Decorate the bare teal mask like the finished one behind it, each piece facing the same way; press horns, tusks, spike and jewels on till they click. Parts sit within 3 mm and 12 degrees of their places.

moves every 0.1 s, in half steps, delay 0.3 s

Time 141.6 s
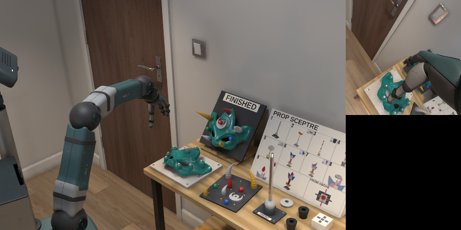C527 R473720674499600500548500588096t515488623i521606624m504606625e421660569

hold
R500496500
R500486500e500486500
R500472500e500470500
R500456500e500458500
R500448500e500456500
R500448500e500456500
R500454500e500456500
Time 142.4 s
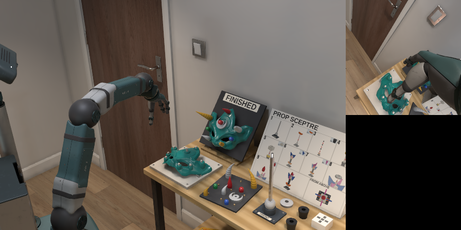C527 R472717674499600500548500588096t515488623i521606624m504606625e421657569

R501454498e500456500
R501454498e500456500
R500456500e500456500
R500460500e500456500
R500458500e500456500
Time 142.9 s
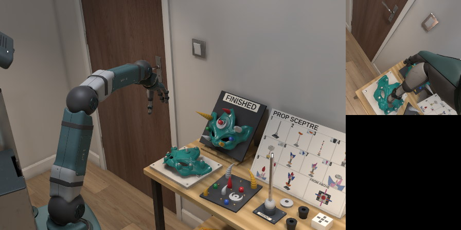C527 R472704674499600500548500588096t515488623i521606624m504606625e421646569

R500458500e500456500
R500456500e500456500
R500458500e500456500
R500466500e500456500
R500480500e500468500
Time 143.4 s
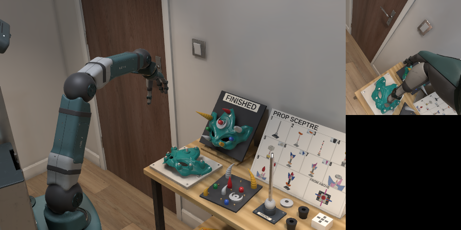C527 R473692674499600500548500588096t515488623i521606624m504606625e421635569

hold
hold
hold
hold
R501498498
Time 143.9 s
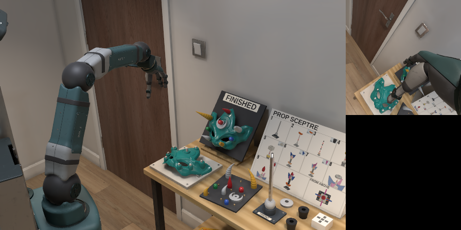C527 R473686674499600500548500588096t515488623i521606624m504606625e421626569

B503500500
B514500500
B530500500
B545500500
B554500500
B555500500
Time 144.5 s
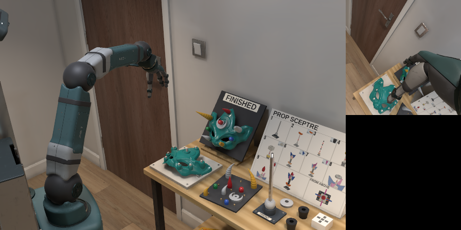C527 R475686675500600501548500588096t515488623i521606624m504606625e423626570

B549500500
B537500500
B520500500
hold
hold
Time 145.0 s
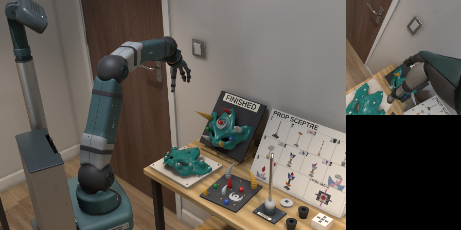C527 R499687687499600500548500588096t515488623i521606624m504606625e445626581

hold
hold
hold
hold
hold
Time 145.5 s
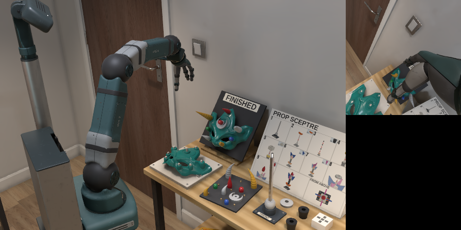C527 R501686688499600500548500588096t515488623i521606624m504606625e449626583

Ri499500500m500491500
Ri497500500m500470494
Ri495500500m501448474
Ri495500500m502451454
Rm502472458
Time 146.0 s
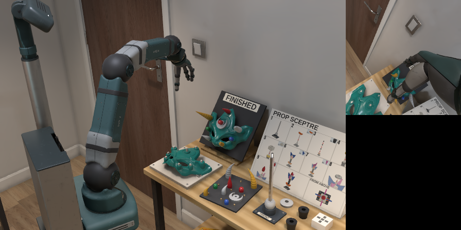C527 R501686688499600500548500588096t515488623i521606624m504600625e450626583

Rm501491476
hold
hold
R507510485500502500500t500506502i500488502
R517522468500506500500t500511502i500483502
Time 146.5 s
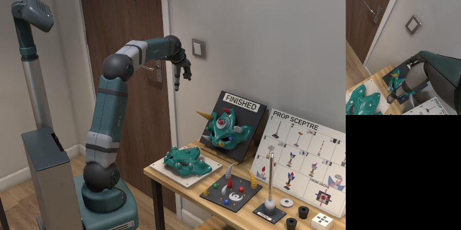C527 R501686688499600500548500588072t515488623i515605624m506544575e450626583

R527534448497508501500t500511501i500485501
R533542435497512501500t500511500i500489500
R538550426497514501500t500509500i500490500
R540552420496514501500t500510500i500489500
R541552418495514503500t500510500i500489500
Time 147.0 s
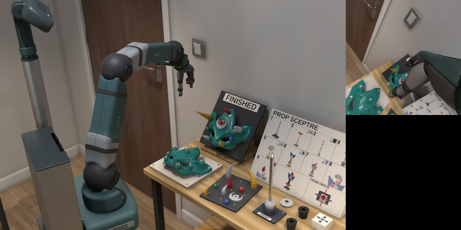C527 R505691681499600500552501586051t515499625i515588626m506543575e449625580

R543552419495516503500t500509500i500490500
R543554419497516503500t500509500
R543552419497516501500t500509500
R543552419497516501500t500506500
R543554419497516501500t500510498i501487497m500500499
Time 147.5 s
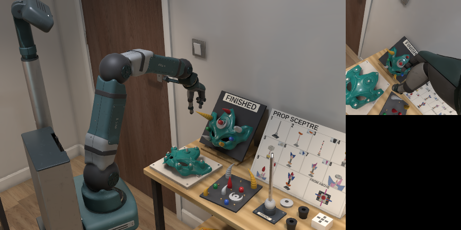C527 R513704663497600497561504579030t515513625i515573626m506543574e449622573

R543554419497518503500t500504500i500499500m500501500
R543552419497518503500t500502500
R543552419497518503500m500500501
R543554417497518503500
R543554417497518503500
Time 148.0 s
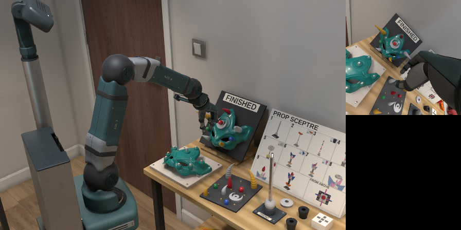C527 R524719641494600496574507567015t515525624i516566625m506544574e452622569

R543552417497518501500
R540550420497518501500
R536546427497516501500
R528534444497512501500
R521522461497508501500
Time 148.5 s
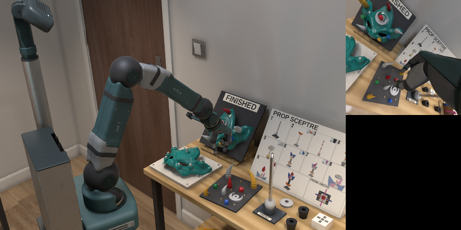C527 R534731623491599495583510555017t515524625i515569626m506544575e458623567

R511512478500506500500
R506506489
R502502494
hold
hold
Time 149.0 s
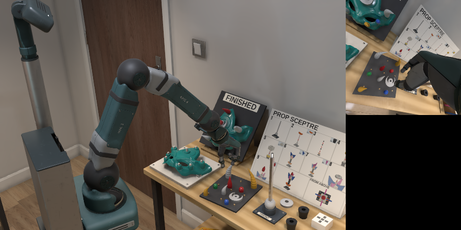C527 R540739611489599495588512546017t515524625i515569626m506544575e463625566

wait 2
R499484502498496499500
R496474505496492499500
R487494515492476493500
R477528526486458485500
R471552533481444481500
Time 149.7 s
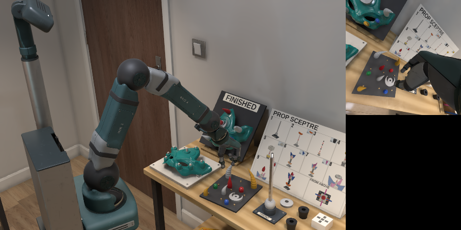C527 R540739610490599494588512546017t515524625i515569626m506544575e463625566

R468556534479440479500
R466558535480440477500
R466560535480440477500
R464560535481442475500
R464560533481442475500
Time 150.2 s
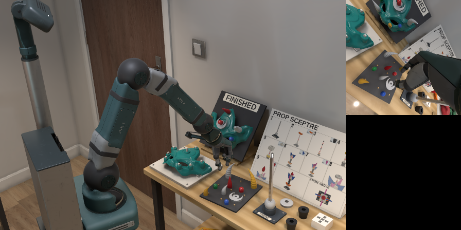C527 R535745616507598480566510574017t515524625i515569626m506544575e464626570

R467556531483446476500
R470550528484452478500
R478538522488464484500
R485524514491476489500
R491512508495488494500
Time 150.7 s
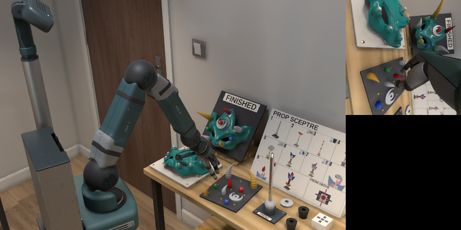C527 R528760623540588475524516596017t515524625i515569626m506544575e468631579

R495506503499494497500
hold
hold
hold
hold
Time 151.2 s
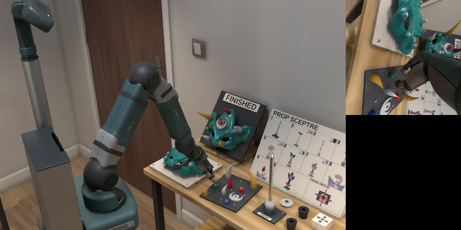C527 R525765627553582479506521598017t515524625i515569626m506544575e470635584

hold
R504512501
R506524502500502500500
R508532501
R509532499t500502500i500499500
R507526498500502500500t500506499i500495499m500500499
R507520498t500501500i500499500
Rt500504499i500496499
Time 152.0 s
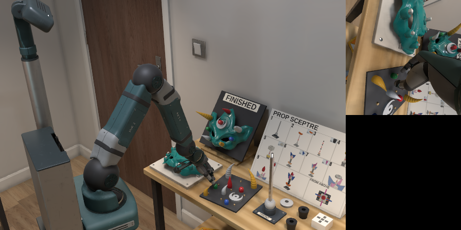C527 R526769627553582478507521597017t515524625i515569626m506544575e473638586

Rt500499500i499500500
Rt500503499i500496499
Rt500503500i500497500
Ri500496501
Ri500497501
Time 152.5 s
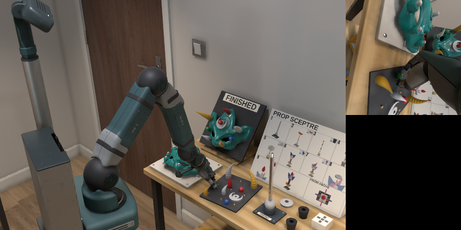C527 R527774627552582478508521597011t515528624i515565625m506543574e476641588

Rt499502501i500495500
Rt500503501i501493500
Rt500501500i501496499
Rt501506498i501494498m500500499
Rt501510496i501491496m500500497
